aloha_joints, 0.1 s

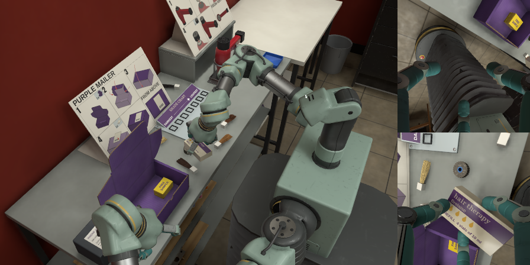R joints 101 22 -90 124 -145 128 77, 451 -86 944, 38 -17 -91, -84 36 -41, 54, tips 0 -30 147, 32 19 148, -33 18 148. L joints 79 78 -44 119 -100 127 -23, 330 322 1041, 0 -44 -90, 87 -45 22, 72, tips 0 43 146, 38 -22 147, -38 -22 147. Torso joints 276. Base. Camera 11 672 1849, 35 -62 -70, -87 -49 0
[1.380, 1.356, -0.771, 2.080, -1.750, 2.216, -0.398, 0.50, 0.000, 0.043, 0.146, 0.038, -0.022, 0.147, -0.038, -0.022, 0.147, 1.756, 0.384, -1.570, 2.157, -2.538, 2.232, 1.349, 0.38, 0.000, -0.030, 0.147, 0.032, 0.019, 0.148, -0.033, 0.018, 0.148, 0.276, 0.000, 0.000, 0.000]

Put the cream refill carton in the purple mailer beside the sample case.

[1.381, 1.355, -0.771, 2.081, -1.750, 2.215, -0.396, 0.50, 0.000, 0.043, 0.147, 0.038, -0.022, 0.147, -0.038, -0.022, 0.147, 1.742, 0.203, -1.560, 2.014, -2.536, 2.171, 1.302, 0.27, 0.000, -0.030, 0.147, 0.024, 0.018, 0.146, -0.025, 0.016, 0.146, 0.276, 0.000, 0.000, 0.000]
